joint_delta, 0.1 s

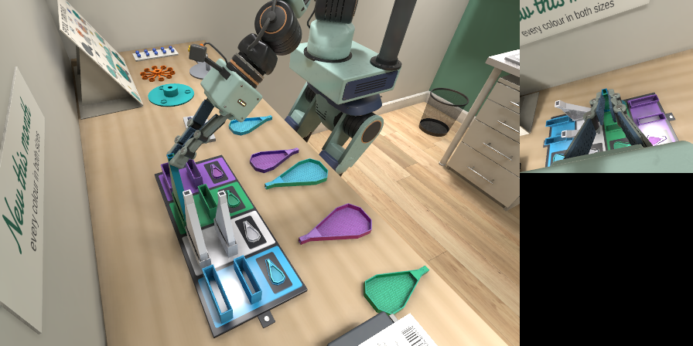R joints -44 29 -7 112 -85 23 116, 582 283 179, 71 0 -71, 0 -100 -1, 11. Torso joints 351. Base. Camera 658 733 543, -35 -64 -68, -89 46 3

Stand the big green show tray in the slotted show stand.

R500500500500500500500517 B500500500
